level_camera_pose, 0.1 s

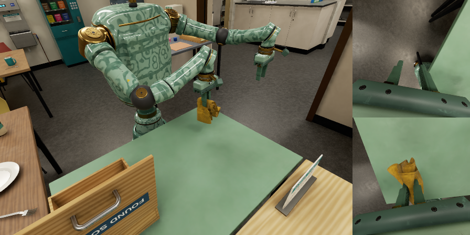R 102 461 732, 3 100 -1, -75 2 -67, 11. L 406 433 913, 0 100 1, -72 1 -69, 40. Base. Camera 645, -4 59 81, 100 7 0
R526615433503600499425502433011 L601608478500600501428501431040 B500500500

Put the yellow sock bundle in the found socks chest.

R516610424501600500425500433006
